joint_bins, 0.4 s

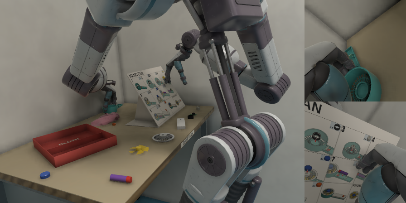R joints 11 34 10 138 32 -93 19, 496 -339 188, 0 0 -100, 100 0 0, 119, tips 21 -14 152, 30 130 154, 6 130 155. L joints 69 4 -51 53 44 -52 -22, 891 -106 36, 14 10 -98, -60 80 -1, 87, tips 21 -6 154, 30 -114 155, 6 -112 154. Torso joints 524. Base. Camera -443 531 358, 79 -58 -21, -61 -79 -8

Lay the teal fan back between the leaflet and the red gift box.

128 128 128 128 128 128 128 255 128 128 128 128 128 128 128 128 128 128 128 128 128 128 127 129 152 128 126 128 128 129 128 128 129 128 128 128 128 128
